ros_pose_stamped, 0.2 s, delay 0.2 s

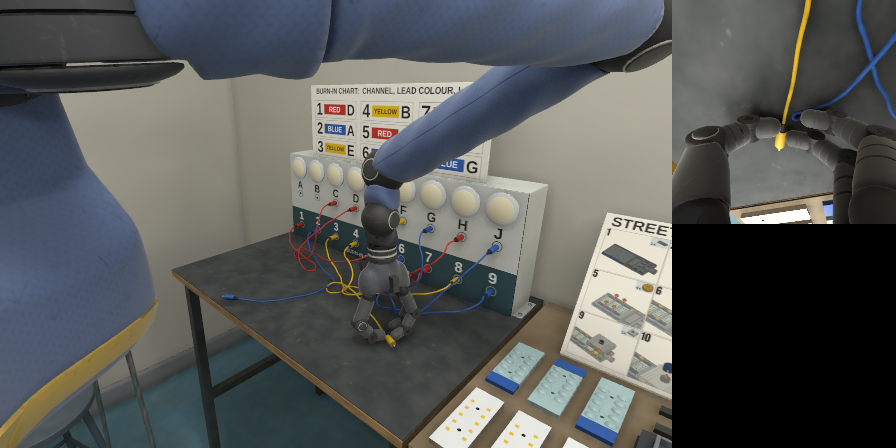R 567 -363 3, -7 -9 -99, 69 -72 2, 13, tips 0 -15 159, 15 28 156, -15 13 161. Base. Camera -148 -495 511, 89 31 -33, 32 -95 -1
pose: {position: {x: 0.5670, y: -0.3629, z: 0.0026}, orientation: {x: 0.927, y: 0.371, z: -0.049, w: 0.029}}
gripper: {position: 0.0133}
thumb: {thumb_x: 0.0000, thumb_y: -0.0153, thumb_z: 0.1585}
index: {index_x: 0.0152, index_y: 0.0282, index_z: 0.1564}
middle: {middle_x: -0.0152, middle_y: 0.0128, middle_z: 0.1607}
base: {forward: 0.0000, left: 0.0000, turn_left: 0.000}

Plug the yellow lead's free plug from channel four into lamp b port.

pose: {position: {x: 0.5663, y: -0.3626, z: -0.0013}, orientation: {x: 0.926, y: 0.373, z: -0.056, w: 0.024}}
gripper: {position: 0.0000}
thumb: {thumb_x: 0.0000, thumb_y: -0.0055, thumb_z: 0.1520}
index: {index_x: 0.0152, index_y: 0.0210, index_z: 0.1572}
middle: {middle_x: -0.0152, middle_y: 0.0030, middle_z: 0.1553}
